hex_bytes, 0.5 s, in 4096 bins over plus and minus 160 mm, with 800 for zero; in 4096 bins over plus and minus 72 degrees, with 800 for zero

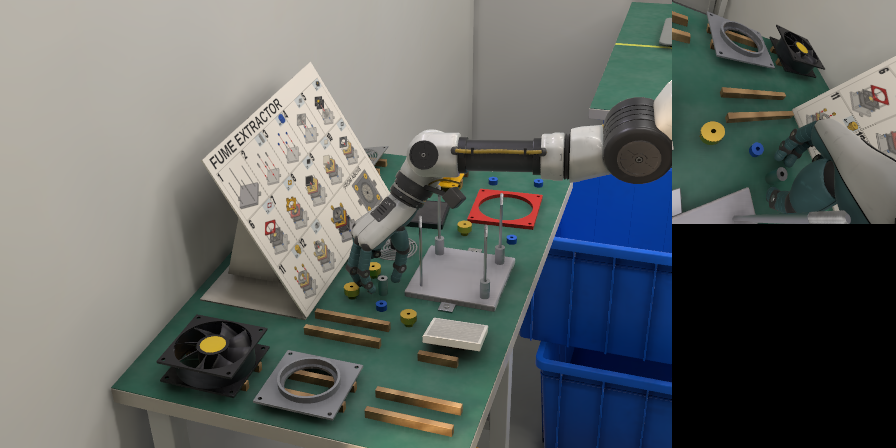R 25 865 1300, 0 100 0, -92 0 -40, 32, tips 15 23 125, 24 70 126, 7 71 126, -10 40 66, -21 39 60. Base. Camera 893, -3 50 86, 100 6 0

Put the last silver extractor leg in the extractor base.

8087FA8218077F7800A9D800800800800800800800800800800800800800800800800800800
